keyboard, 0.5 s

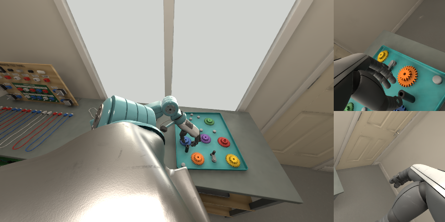R 408 71 -62, 0 100 0, 95 0 32, 96, tips 15 -12 123, 21 106 124, 4 106 125. L 106 483 311, -1 100 0, -96 -1 28, 28, tips 15 -26 125, 24 -69 125, 6 -68 126. Base. Head 71 42. Camera 577, 0 66 75, 100 0 0

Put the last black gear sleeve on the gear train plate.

L> f5 s1
